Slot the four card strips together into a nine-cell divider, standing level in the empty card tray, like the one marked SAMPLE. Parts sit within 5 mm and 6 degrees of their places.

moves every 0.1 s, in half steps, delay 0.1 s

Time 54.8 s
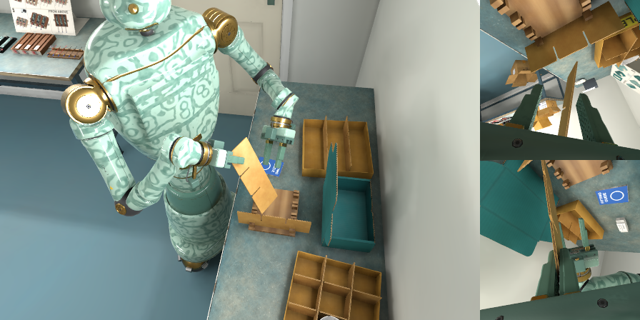C555 R489700393571564529434547558003e401719372 L511729407476561425566453441046e508719515

hold
hold
L493490487
L489478474500500500494
L482470459
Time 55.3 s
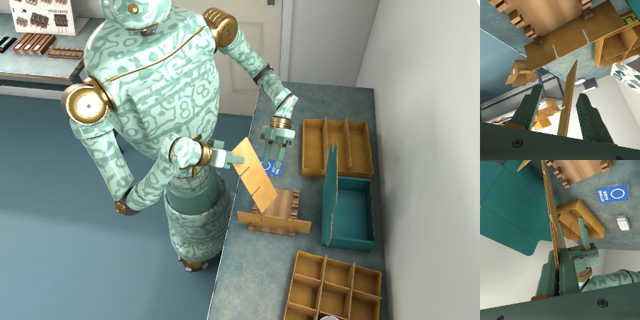C555 R489699393571564529434547558003e401718372 L510727404476561425566453441040e509719512

L476470450
L470478449e500512439
L468488454e490514446
L471494466
L478498476
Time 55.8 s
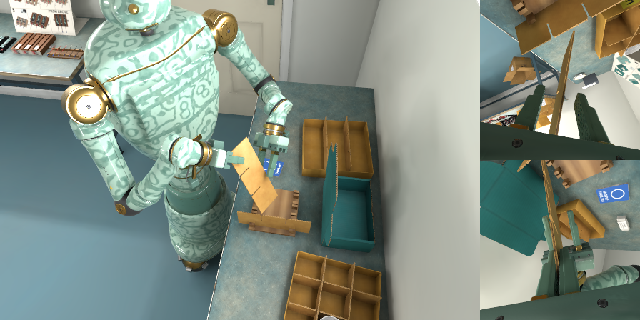C555 R489699393571564529434547558003e401718372 L503722392476562425566453441040e509722498

L487500488
hold
hold
L499498502500500500460
hold
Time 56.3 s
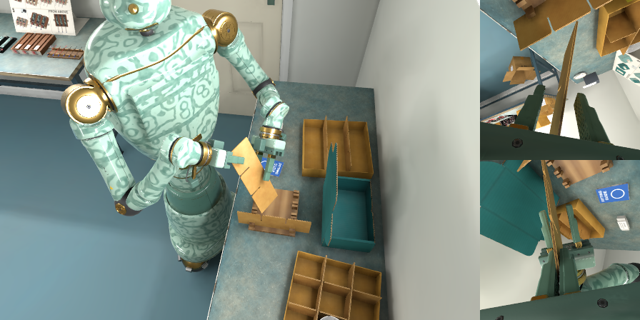C555 R489699393571564529434547558003e401719372 L501722391476561425566453441022e508722496

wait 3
R500498500
hold
hold
R500498500500500500531 L500500500
hold
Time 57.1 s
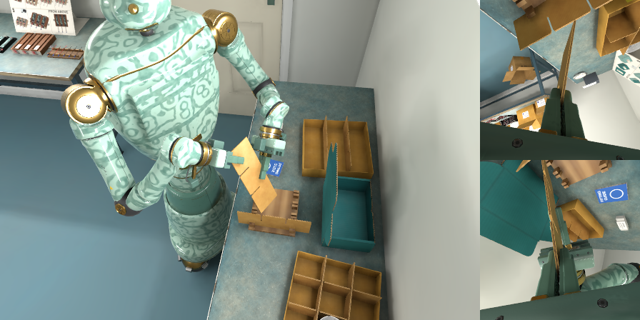C555 R489699393571564530433547558023e401718371 L502722391476562425566453441002e508722496

hold
hold
R493496496
R480490485
R464488474496498499500
R449488461490494499500e456488467
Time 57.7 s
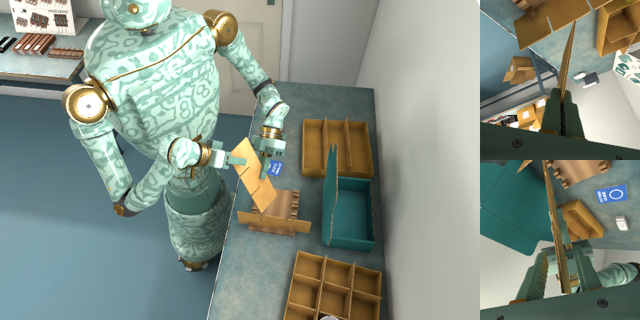C555 R486698391571564529434547558034e398717368 L502722391476561425566453441002e509722496

R455500463480486498500 L503500509503500499500
R476522476470478497500 L511500526508502494500
R495540488461472498500 L522498549514504488500
R504548495457468497500 L531498567518504483500e542470539
R508550496455468496500 L541498584524506478500e551458550
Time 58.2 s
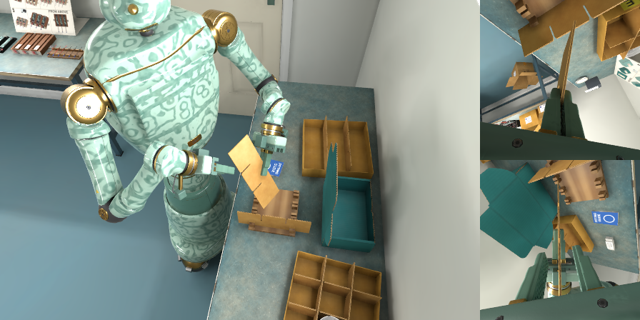C555 R479703384568569525427560532034e391717367 L505722398479568430562454437002e515718502

R506550495455470496500 L550500600531508474500e563440560
R506548495455470496500 L562498610535510469500e566424563
R508548494456470494500 L571498615537512468500e563416566
R508548494458470495500 L576500610538514466500e552414560
R506546494457470497500 L585500604539514464500e542418553
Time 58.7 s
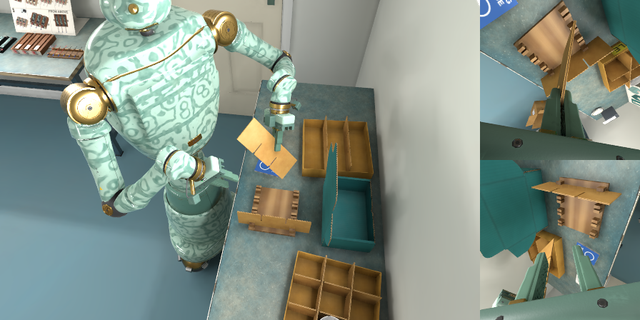C555 R482716383565574515427567485034e389722375 L520722424495588452545460420002e529700519

R506544494455468496500 L593500596539516464500e529424547
R508548494455468496500 L600502588537516461500e521436540
R508546496456470494500 L605502579535518461500e513448533
R506546495458470495500 L609504574533520460500e503462530
R506544494458470495500 L615506568530520459500e497472530
